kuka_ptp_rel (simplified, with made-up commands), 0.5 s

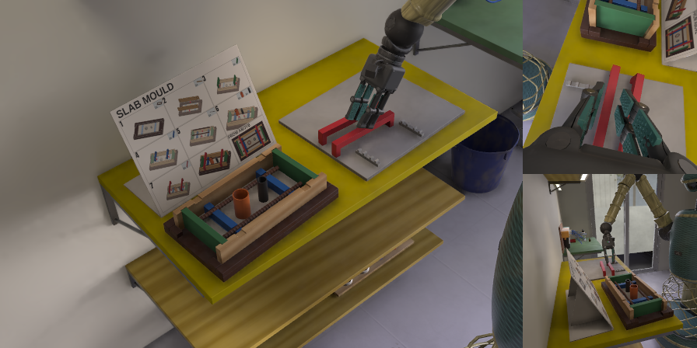R joints 155 15 2 122 32 -31 73, 643 -169 88, 14 49 -86, 96 -27 0, 29. Torso joints 404. Base. Camera -64 958 1141, 50 -54 -68, -77 -63 -7

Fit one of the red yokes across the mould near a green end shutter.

PTP_REL {A1 -0.10, A2 -0.48, A3 -0.73, A4 -0.43, A5 -1.07, A6 -1.08, A7 -0.31}
